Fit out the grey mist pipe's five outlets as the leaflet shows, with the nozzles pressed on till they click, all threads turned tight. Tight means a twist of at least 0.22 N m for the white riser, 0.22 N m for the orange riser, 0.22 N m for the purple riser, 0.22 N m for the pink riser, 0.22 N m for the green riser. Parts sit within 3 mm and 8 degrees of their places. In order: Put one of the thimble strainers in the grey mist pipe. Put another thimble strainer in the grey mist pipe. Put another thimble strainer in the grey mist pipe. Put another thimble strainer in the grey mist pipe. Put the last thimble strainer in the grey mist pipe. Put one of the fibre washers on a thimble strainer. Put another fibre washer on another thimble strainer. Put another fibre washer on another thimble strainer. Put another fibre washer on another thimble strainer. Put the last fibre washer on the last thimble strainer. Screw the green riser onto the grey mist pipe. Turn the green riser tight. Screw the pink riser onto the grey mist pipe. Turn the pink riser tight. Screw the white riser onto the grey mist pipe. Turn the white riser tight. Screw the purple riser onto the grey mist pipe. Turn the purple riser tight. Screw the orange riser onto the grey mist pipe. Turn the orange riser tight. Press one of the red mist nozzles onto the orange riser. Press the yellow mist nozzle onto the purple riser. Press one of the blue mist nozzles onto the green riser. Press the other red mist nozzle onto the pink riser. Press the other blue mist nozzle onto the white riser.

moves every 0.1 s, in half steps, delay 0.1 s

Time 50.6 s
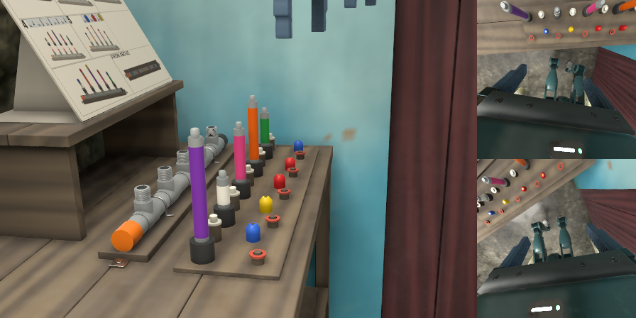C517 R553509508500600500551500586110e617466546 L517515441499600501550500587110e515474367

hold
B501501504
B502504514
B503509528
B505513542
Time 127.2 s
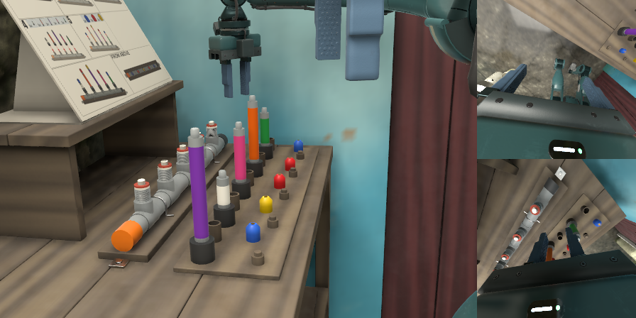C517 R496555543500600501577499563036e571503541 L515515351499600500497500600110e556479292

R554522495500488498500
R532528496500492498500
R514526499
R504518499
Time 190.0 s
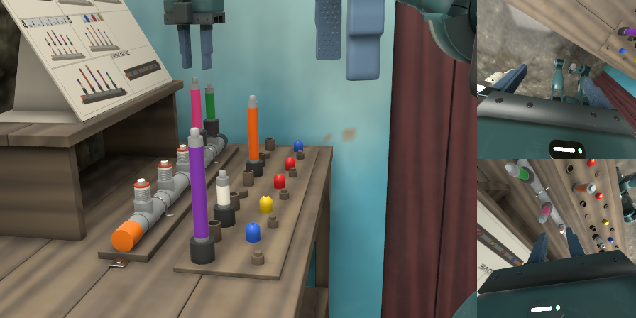C517 R475536510500600500587500451036e547490527 L515515351499600500497500600110e556479292

R511516444500464500500
R512518450500464500500
R511518452500464500500
R509520452500464500500
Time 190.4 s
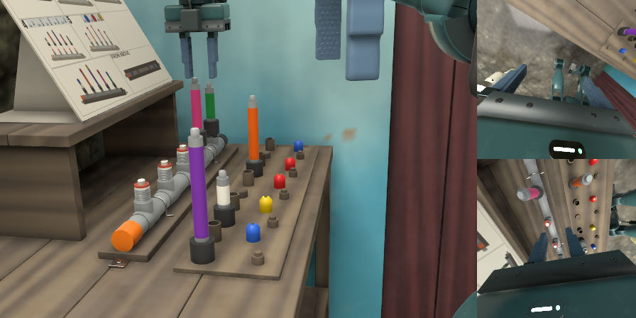C517 R478539498501600501597499476036e546491527 L515515351499600500497500600110e556479292

R509520454498464500500
R510520456498466500500
R510518456500466500500e489496490
R509518454500464498500
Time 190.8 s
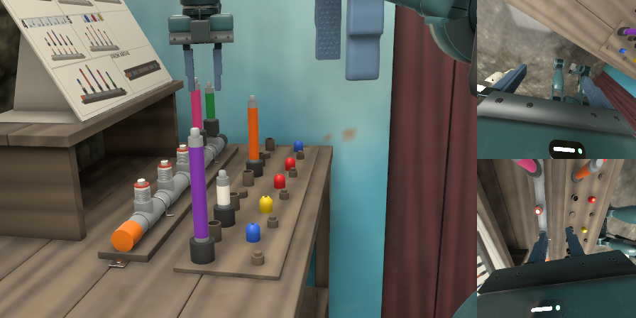C517 R480543488500600500600500504036e545492526 L515515351499600500497500600110e556479292

R508518457500464498500
R508520459500464500500
R510522456500464500500
R510522456498466500500
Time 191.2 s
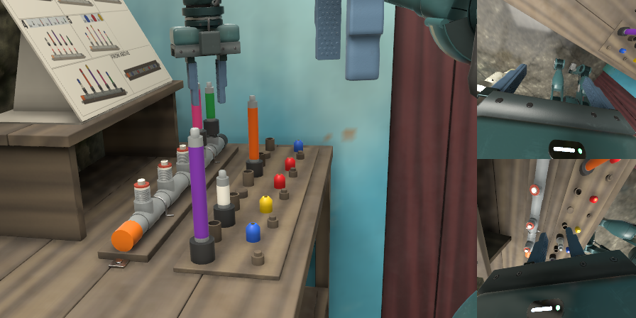C517 R482548478501600501595499531036e542492523 L515515351499600500497500600110e556479292

R509522454498464500500
R509522454500464500500
R509524452500464500500
R510528448500464500500
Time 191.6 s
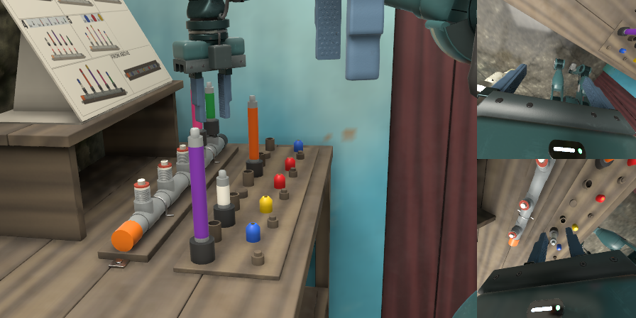C517 R484552468501600501583499556036e538493520 L515515351499600500497500600110e556479292

R512532448500466500500
R513538445500466500500e474506471
R511544444500466500500e474510471
R506542459498474500500e480514478
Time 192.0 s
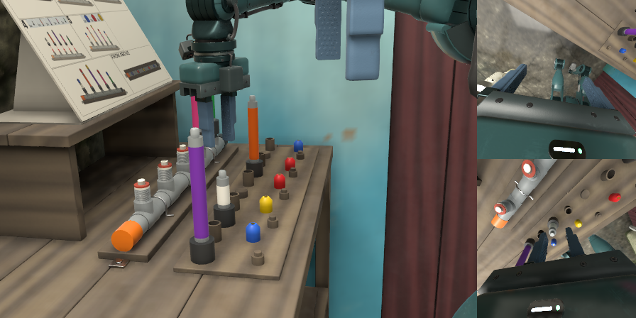C517 R486560456501600501565499576036e533495515 L515515351499600500497500600110e556479292

R505536478498486500500
R502522493500494500500
hold
R500502500
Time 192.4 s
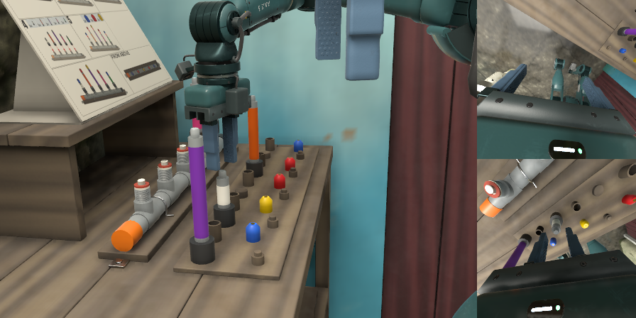C517 R487567452501600501557499582036e530498512 L515515351499600500497500600110e556479292

hold
hold
hold
R500522500
R500546500
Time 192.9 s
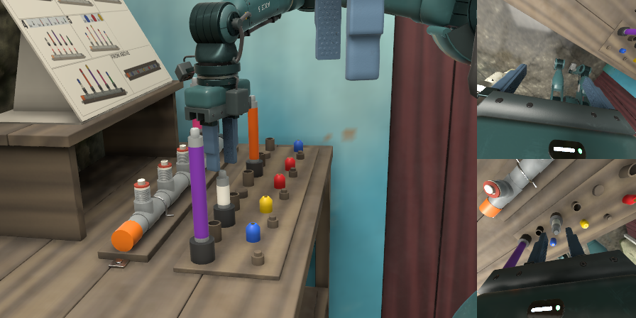C517 R487567452501600501557499582036e530498512 L515515351499600500497500600110e556479292

R500556500
R498554500
R500542500
R500526500
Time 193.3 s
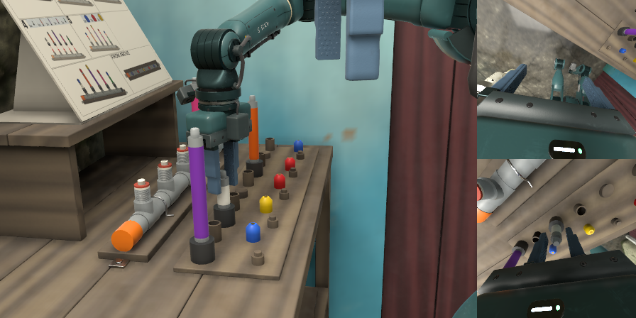C517 R487578452501600501557499582036e528503511 L515515351499600500497500600110e556479292

hold
R500502500
R500500500500500500464
hold
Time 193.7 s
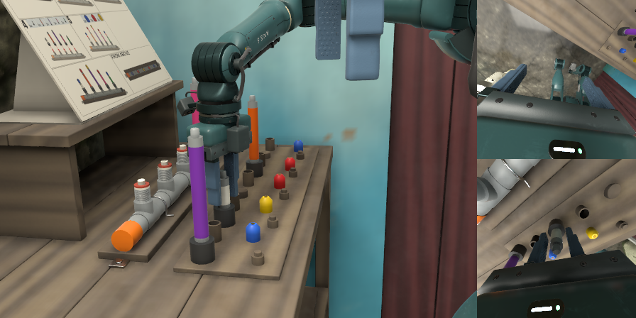C517 R487581452501600501557499582036e528505511 L515515351499600500497500600110e556479292

hold
hold
hold
hold
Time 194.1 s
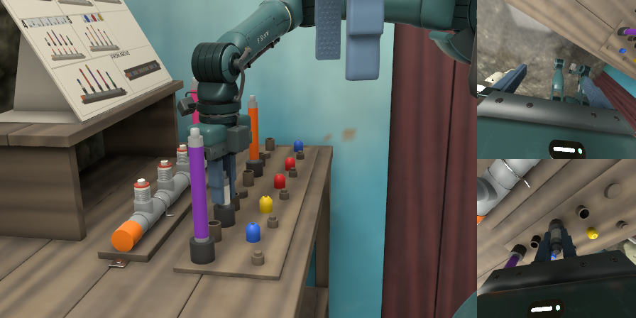C517 R487581452501600501557499582019e528505511 L515515351499600500497500600110e556479292

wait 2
R498478499500496500500
R494454500500492500500
R481440499500482500500
R470438497500470500500
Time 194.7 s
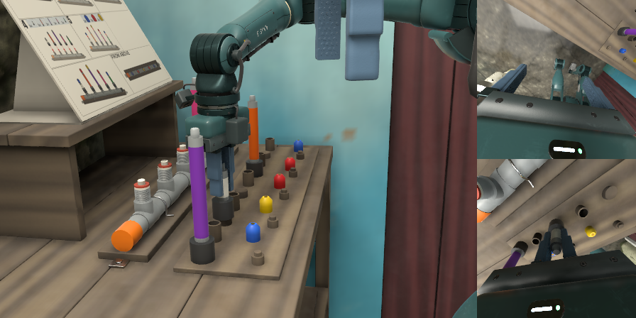C517 R486576452500600500555499584019e528503511 L515515351499600500497500600110e556479292

R464442495500466500500
R464452495500466500500e491478480
R464458495500464500500e488482476
R462462495500466500500e488488476
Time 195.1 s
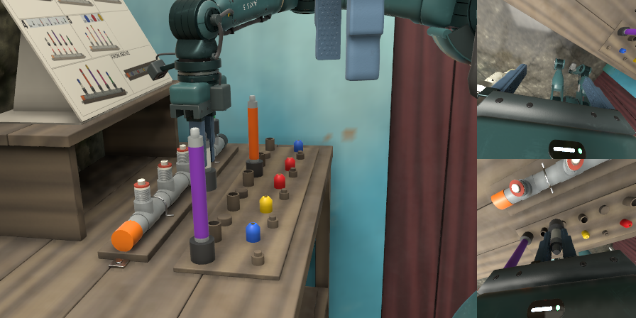C517 R480565451501600500536500593019e527498507 L515515351499600500497500600110e556479292

R460466496500466500500e487490474
R457468494500464500500
R453470493500466502500
R449476494500466502500
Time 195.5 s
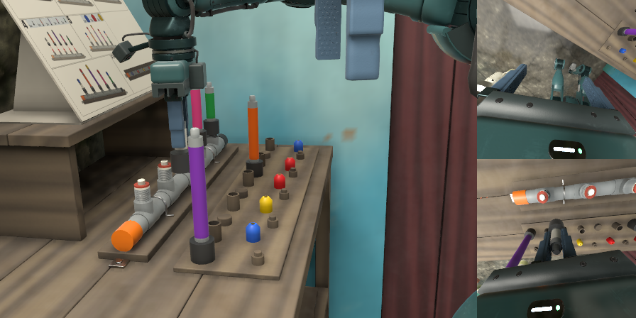C517 R470556450501600500507500600019e524496501 L515515351499600500497500600110e556479292

R445492493500466500500
R442508492500470500500
R457524494500478502500
R477532498500486502500
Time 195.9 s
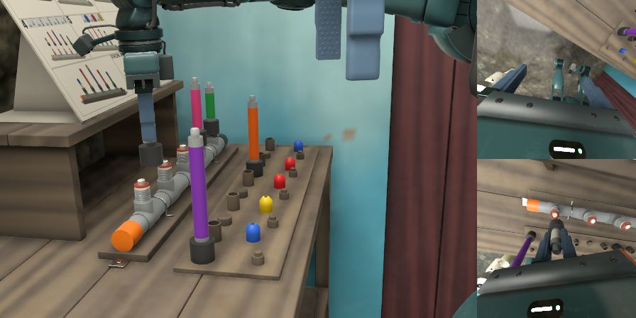C517 R458554448501600500482500598019e519497491 L515515351499600500497500600110e556479292

R490524500
R498514500500498500500
R500506500
R500504500
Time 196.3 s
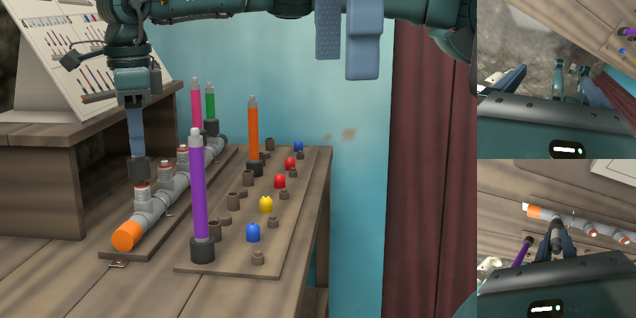C517 R455559448501600500475500597019e518500488 L515515351499600500497500600110e556479292

hold
hold
hold
R500504500
R500506500
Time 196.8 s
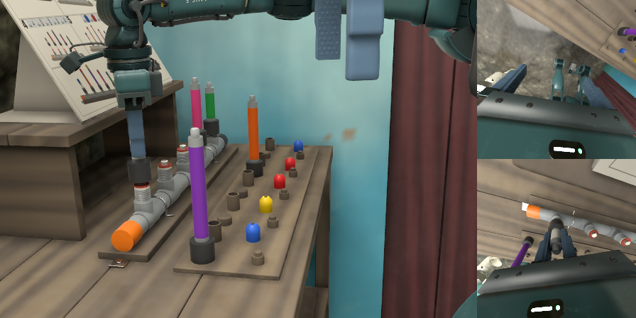C517 R455559448501600500475500597019e518501488 L515515351499600500497500600110e556479292

R500508500
R500508500
R500508500
R500506500
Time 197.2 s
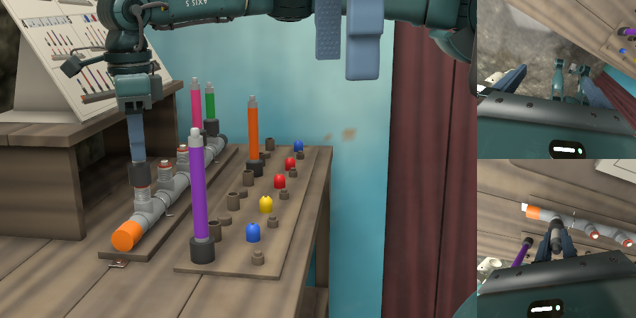C517 R455561448501600500475500597019e518501488 L515515351499600500497500600110e556479292

R500508500
R500508500
R500510500
R500512500
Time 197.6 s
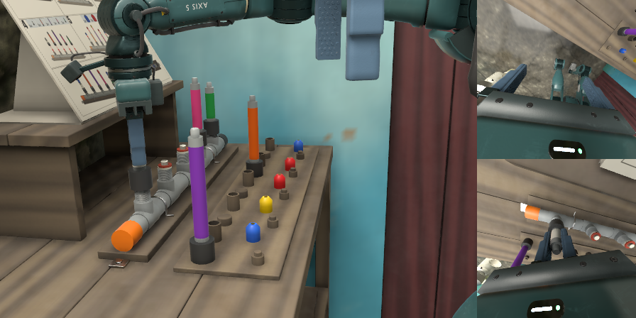C517 R455563448501600500475500597019e518502488 L515515351499600500497500600110e556479292

R500514500
R500510500
R500504500
R500504500
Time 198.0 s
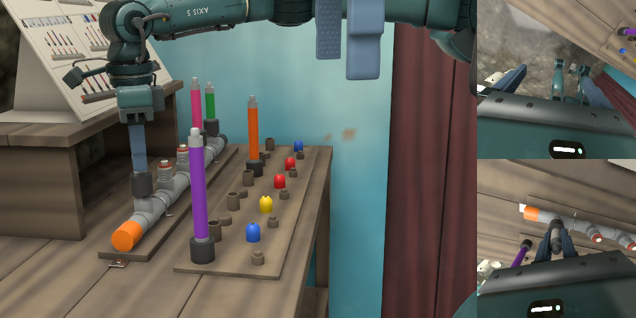C517 R455565448501600500475500597019e518503488 L515515351499600500497500600110e556479292

hold
hold
R500504500500544500500
R500504500500590500500
R500504500500606500500
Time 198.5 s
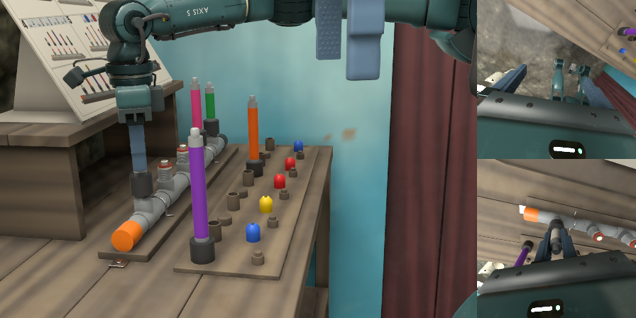C517 R455565448501600500488500599019e518503488 L515515351499600500497500600110e556479292

R500504500500606500500e500492498
R500504500500608500500
R500504500500608500500
R500504500500608500500
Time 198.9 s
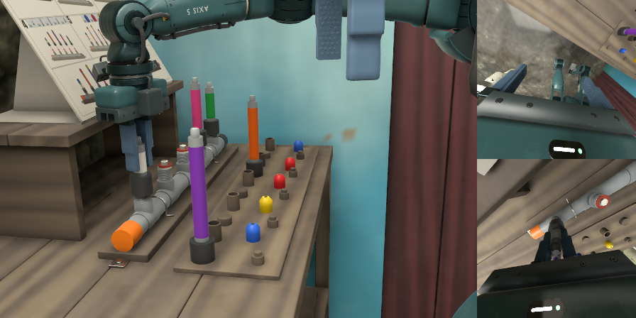C517 R455565448500600500563499578019e518502488 L515515351499600500497500600110e556479292

R500504500500608500500
R500504500500608500500
R500504500500608500500
R500504500500608500500e501488498
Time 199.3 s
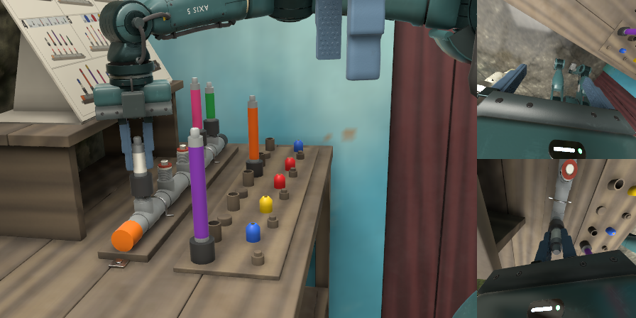C517 R455565448500600500598500519019e518501488 L515515351499600500497500600110e556479292

R500504500500608500500
R500504500500608500500
R500504500500606500500
R500504498500606500500
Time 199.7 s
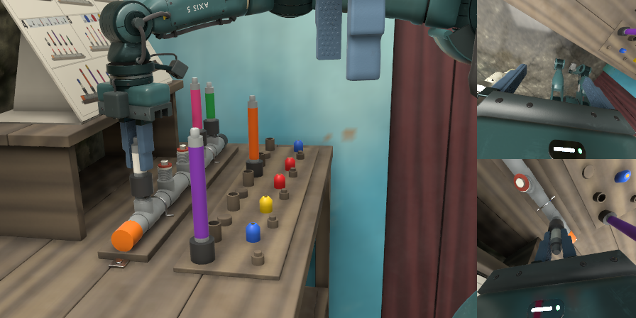C517 R455565448500600500581500442019e518499487 L515515351499600500497500600110e556479292

R500504498500608500500
R500504500498608500500
R500504500498608500500
R500504500500606500500
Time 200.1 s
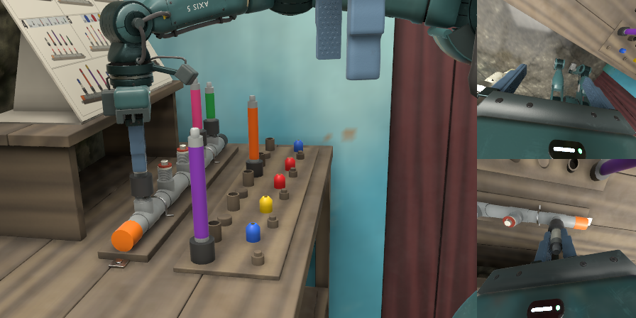C517 R455565448500600500504500400019e518498487 L515515351499600500497500600110e556479292

R500504498500606500500
R500504500498608500500e499486494
R500504500498608500500
R500504500500608500500
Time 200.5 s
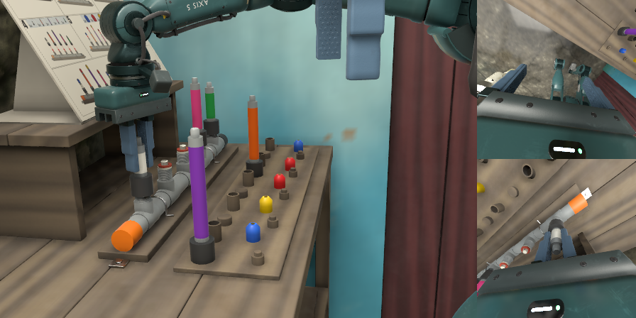C517 R455565448500600500431500428019e518496486 L515515351499600500497500600110e556479292

R500504500500606500500
R500504500498606500500
R500504500500608500500
R500504500500608500500
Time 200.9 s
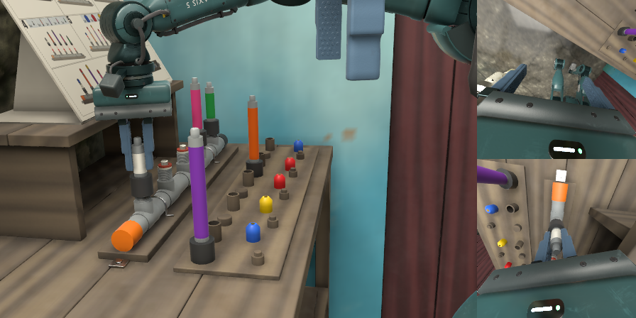C517 R455565448500600501400500500019e518494485 L515515351499600500497500600110e556479292

R500504500500598500500
R500504500500562500500
R500504500500524500500
hold
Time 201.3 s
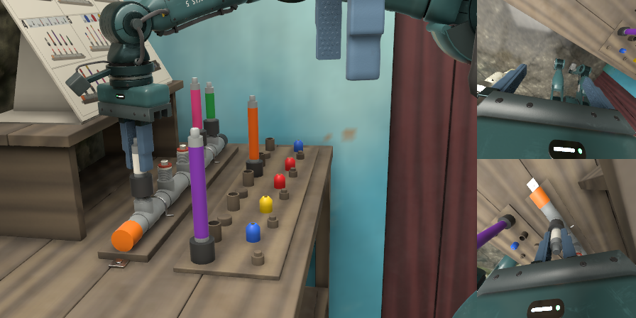C517 R455565448500600501421500561019e518493484 L515515351499600500497500600110e556479292

hold
R500504500500478500510
R500504500500452500500
R500504500500424500500
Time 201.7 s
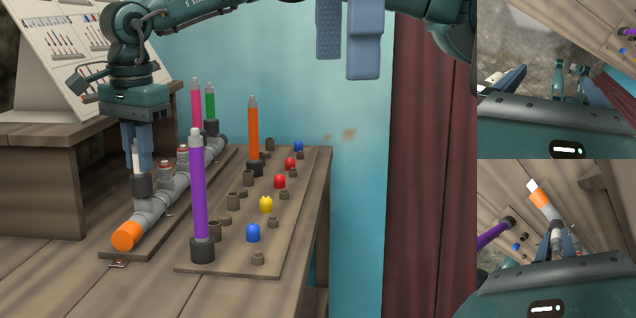C517 R455565448500600501419500558019e518493484 L515515351499600500497500600110e556479292

R500502500498402500500
R500500500498394500500
R500500500500392502500
R500500500500392502500
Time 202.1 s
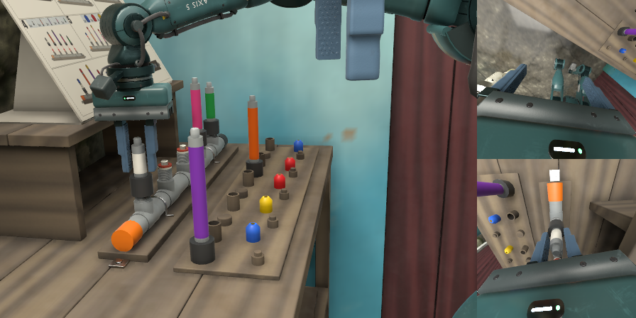C517 R455566448500600500400500494029e518495486 L515515351499600500497500600110e556479292

R500500500500392500500e500504502
R500500500500392500500
R500498498500392500500
R500500500500390500500
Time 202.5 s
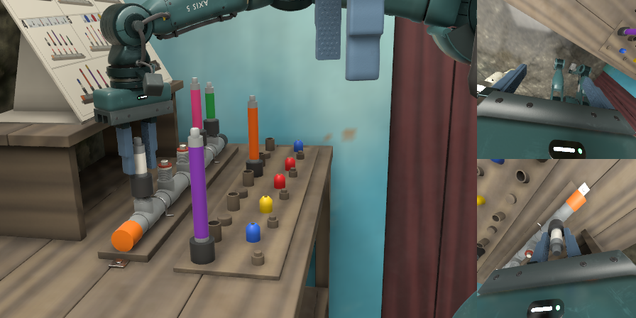C517 R455566448500600500436500423029e518497486 L515515351499600500497500600110e556479292

R500500500500392500500
R500500500500392500500
R500500500500392502500
R500502500500392502500
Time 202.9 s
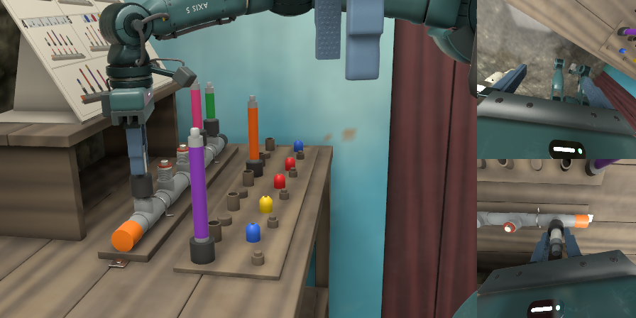C517 R455566448501600500513500401029e518499487 L515515351499600500497500600110e556479292

R500500500500392500500
R500500500500394500500e498502499
R500500500500392500500
R500500500500392500500
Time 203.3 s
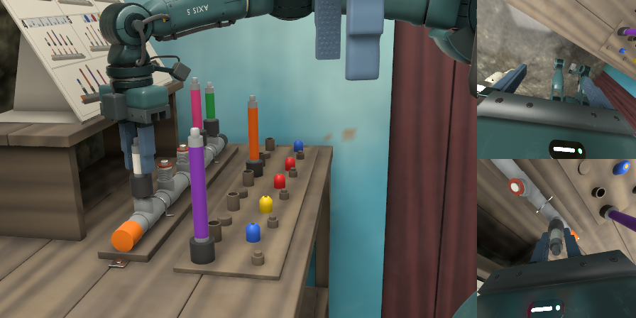C517 R455566448500600500581500442029e518500487 L515515351499600500497500600110e556479292

R500500500500392500500
R500500500500392500500
R500500500500392500500
R500500500500392500500
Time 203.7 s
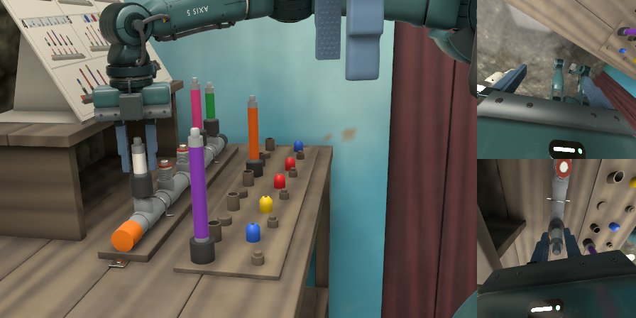C517 R455566448500600500598499520029e518502488 L515515351499600500497500600110e556479292

R500500502500392500500
R500500500500394500500
R500500500500394500500e500496498
R500502500500392500500
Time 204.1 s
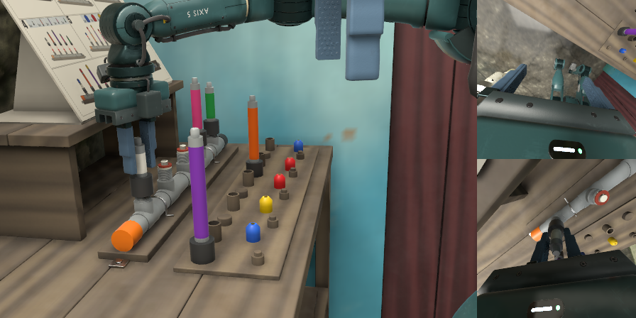C517 R455566448501600500553499585029e518503488 L515515351499600500497500600110e556479292

R500500500500396500500
R500500500500416500500
R500500500500444500471
R500500500500486500500
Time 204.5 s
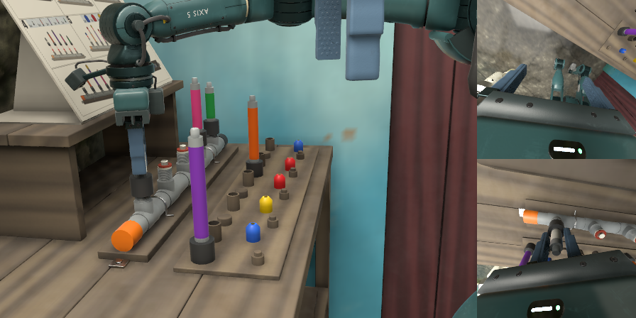C517 R455566448500600500481500598029e518503488 L515515351499600500497500600110e556479292

R500500500500528500500
R500500500500568500500
R500500500500594500500
R500500500500604500500
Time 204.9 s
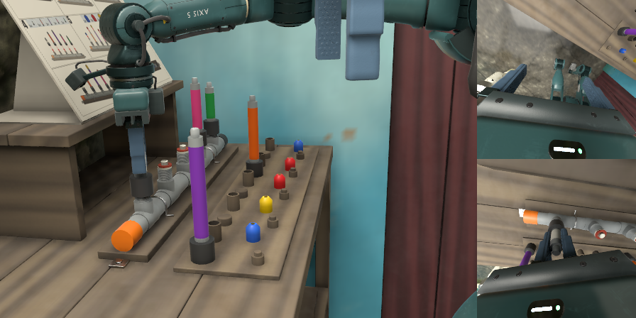C517 R455566448500600500497500600019e518503488 L515515351499600500497500600110e556479292

R500500500500606500500
R500500500500606500500
R500500500500604500500
R500500500500606500500e502490500
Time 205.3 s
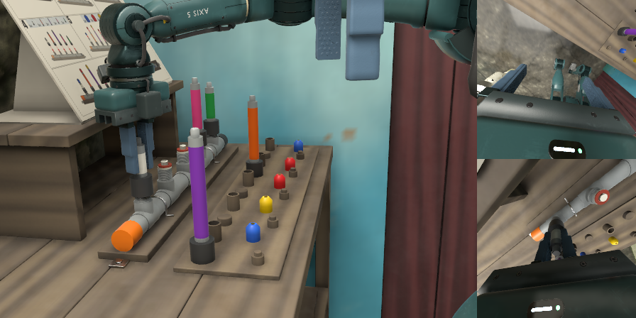C517 R455566448500600500569499572019e518503488 L515515351499600500497500600110e556479292

R500500500500606500500
R500500500500606500500
R500500500500606500500
R500500500500606500500
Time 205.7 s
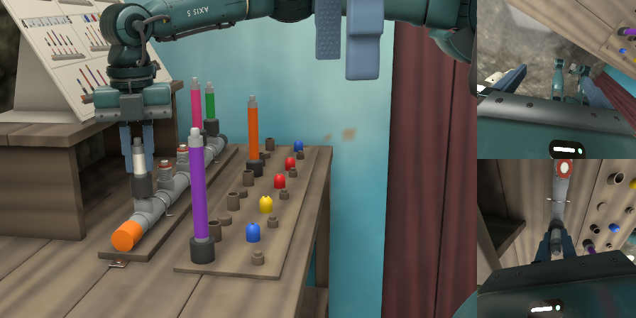C517 R455566448500600500599500511019e518501488 L515515351499600500497500600110e556479292

R500500498500606500500
R500500498500604500500e500486494
R500500498498606500500
R500500498498606500500
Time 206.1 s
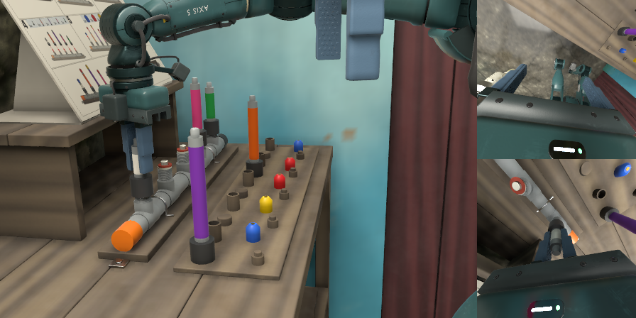C517 R455566448500600501577500436019e518500487 L515515351499600500497500600110e556479292

R500500498500606500500
R500500498498606500500
R500500498498606500500
R500500498500606500500
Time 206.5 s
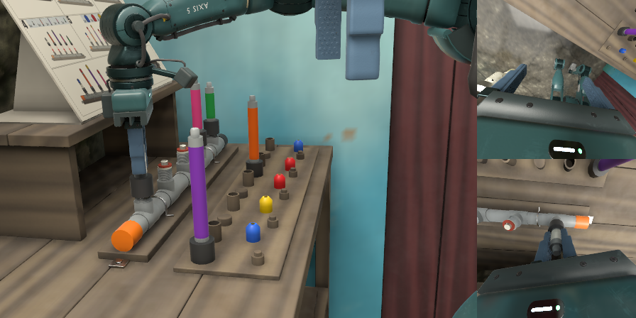C517 R455566448500600500497500400019e518498487 L515515351499600500497500600110e556479292

R500500498498604500500
R500500500498606500500
R500500498500606500500
R500500498500606500500
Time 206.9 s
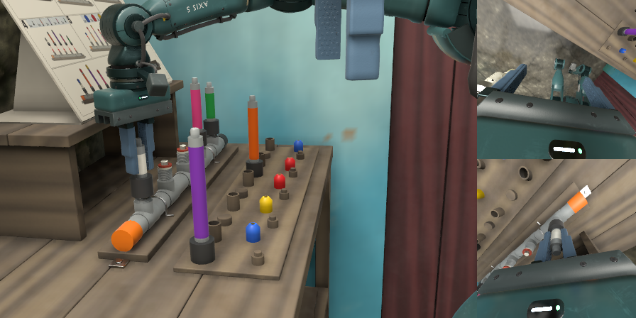C517 R455566448500600500426501432019e518497486 L515515351499600500497500600110e556479292

R500500500498606500500e501484496
R500500500500606500500
R500500500500604500500
R500500500500604500500
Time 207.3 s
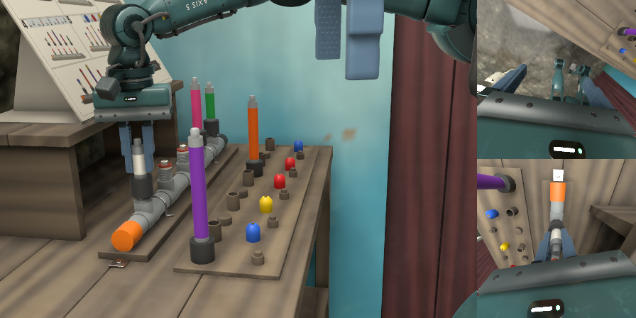C517 R455566448500600501400500506019e518494485 L515515351499600500497500600110e556479292

R500500500500598500500
R500500500500562500500
hold
hold
